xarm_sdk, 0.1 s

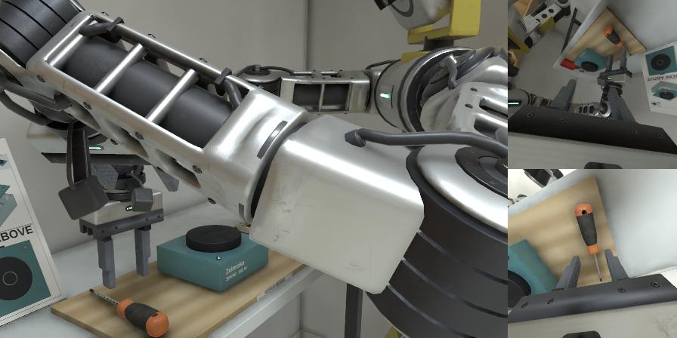R 491 117 83, 0 -1 -100, 57 82 -1, 46. L 403 266 264, 0 -78 -62, 100 0 -1, 60. Base. Camera 220 721 368, 13 -97 -19, -99 -13 0
right.set_servo_cartesian([490.8, 117.2, 83.4, -179.6, 0.1, 145.0])
right.set_gripper_position(354)
left.set_servo_cartesian([403.1, 266.0, 264.1, -179.2, 51.5, 90.7])
left.set_gripper_position(464)
base.move(0.0, 0.0, 0.0)

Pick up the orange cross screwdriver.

right.set_servo_cartesian([492.0, 117.7, 78.4, -179.9, 0.3, 145.0])
left.set_servo_cartesian([403.2, 265.8, 264.3, -179.0, 51.5, 90.9])
